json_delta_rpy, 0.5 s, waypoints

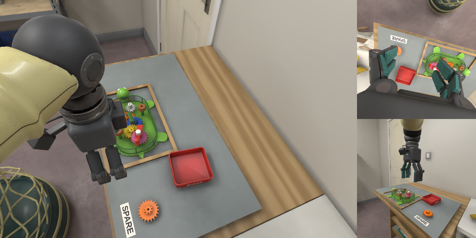R 654 -341 212, 1 1 -100, 17 99 1, 92. Camera 667 -560 594, 32 49 -81, 88 -48 6

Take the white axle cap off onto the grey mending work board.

{"arm": {"position": {"x": 57.6, "y": 66.1, "z": -3.2}, "rotation": {"roll": 0.4, "pitch": 0.3, "yaw": -50.9}, "grip": 0.50}}
